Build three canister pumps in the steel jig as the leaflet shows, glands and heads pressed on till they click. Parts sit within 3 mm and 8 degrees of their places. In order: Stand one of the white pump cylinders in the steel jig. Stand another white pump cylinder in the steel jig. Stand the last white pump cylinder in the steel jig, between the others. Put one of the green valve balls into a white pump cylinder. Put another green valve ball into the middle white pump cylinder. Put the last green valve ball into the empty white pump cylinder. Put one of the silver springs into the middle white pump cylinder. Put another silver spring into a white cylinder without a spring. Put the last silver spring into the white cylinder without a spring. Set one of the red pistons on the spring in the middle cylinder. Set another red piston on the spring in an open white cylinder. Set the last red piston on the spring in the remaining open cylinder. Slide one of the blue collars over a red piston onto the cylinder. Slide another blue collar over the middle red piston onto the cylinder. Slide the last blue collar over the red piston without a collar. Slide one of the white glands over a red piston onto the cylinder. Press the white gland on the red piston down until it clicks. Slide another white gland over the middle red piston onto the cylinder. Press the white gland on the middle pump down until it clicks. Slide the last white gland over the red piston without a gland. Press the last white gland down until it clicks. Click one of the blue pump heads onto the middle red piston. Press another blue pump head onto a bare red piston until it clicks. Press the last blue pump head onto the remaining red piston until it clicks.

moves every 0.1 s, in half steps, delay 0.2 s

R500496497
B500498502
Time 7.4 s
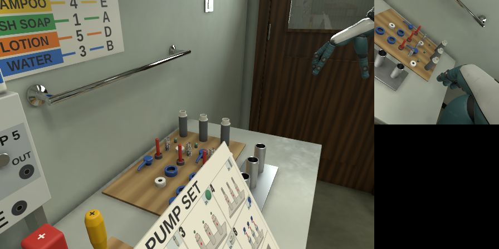C525 R602546426500600500410500544096t515488623i521606624m504606625r487607622l472604602e663562391

B500493509
B501487518
B501480528
B502473537
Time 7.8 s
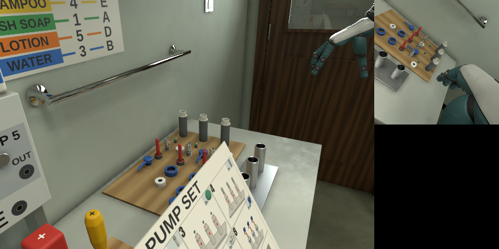C525 R601546426500600500410500543096t515488623i521606624m504606625r487607622l472604602e662561392

R503498500 B502466545
B503460553
B503457559
B504452566
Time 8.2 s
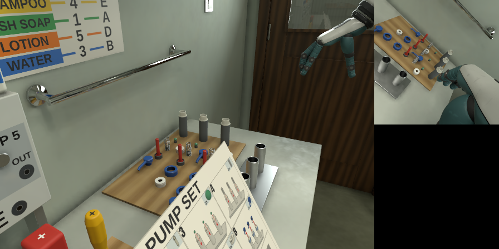C525 R593546427500600500405500533096t515488623i521606624m504606625r487607622l472604602e659561399

B505448571
B506444576
B506444577
B506442579
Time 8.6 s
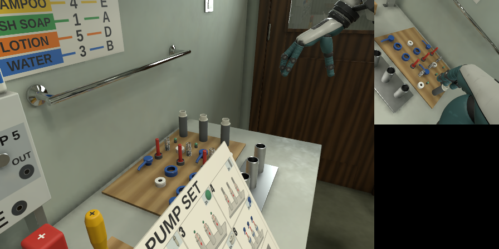C525 R579546427500600500401500514096t515488623i521606624m504606625r487607622l472604602e649562412

B506442579
B506442579
B506443578
B505446574
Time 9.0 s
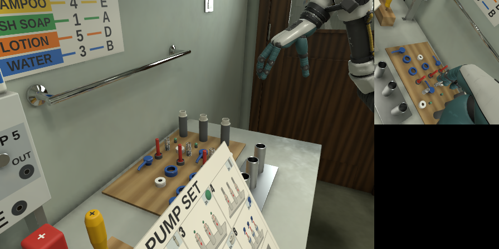C525 R563546424500600500400500491096t515488623i521606624m504606625r487607622l472604602e634562424

B505448570
B504452565
B503457559
B503463552
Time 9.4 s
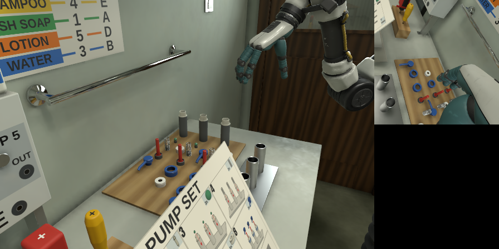C525 R548546418500600500404500471096t515488623i521606624m504606625r487607622l472604602e618562432

B503468544
B502474535
B501480527
B500487518
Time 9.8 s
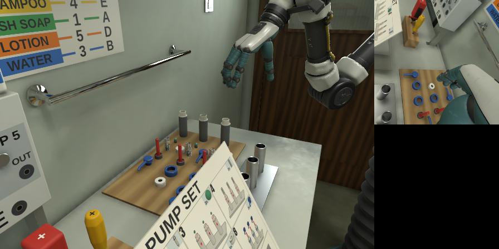C525 R539546412500600500410500457096t515488623i521606624m504606625r487607622l472604602e606562436

hold
hold
hold
hold
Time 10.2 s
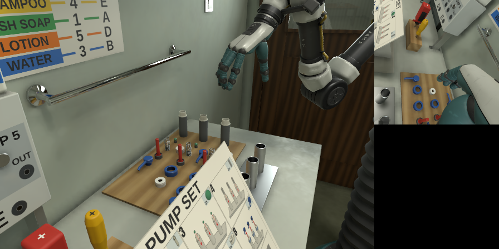C525 R537546410500600500411500453096t515488623i521606624m504606625r487607622l472604602e601562437

hold
hold
hold
hold
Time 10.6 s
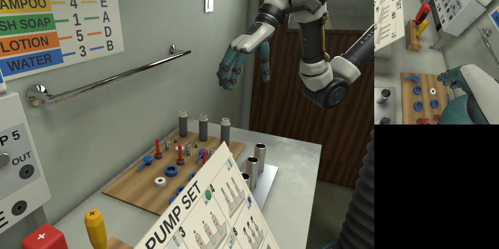C525 R537546410500600500411500454096t515488623i521606624m504606625r487607622l472604602e601562438

hold
hold
hold
hold
